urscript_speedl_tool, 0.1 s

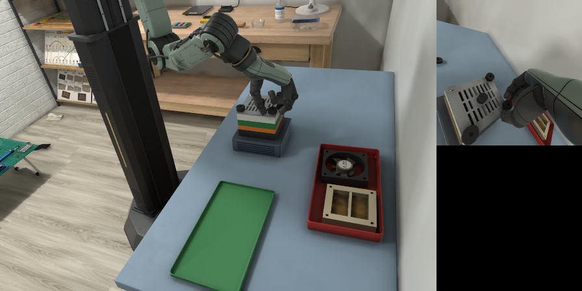R 93 470 780, 0 100 -1, 99 0 12, 29, tips 19 32 148, 31 80 150, 8 81 150, -13 48 80. Camera 623, -7 60 80, 99 12 0

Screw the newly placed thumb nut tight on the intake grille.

speedl(in_tool([-0.009, 0.005, 0.000, -0.02, 0.03, -1.21]), a=5)
rq_move(208)
set_thumb([0.000, 0.020, 0.000])
set_index([0.000, -0.030, 0.000])
set_middle([0.000, -0.019, 0.000])
set_ring([0.000, 0.000, 0.000])
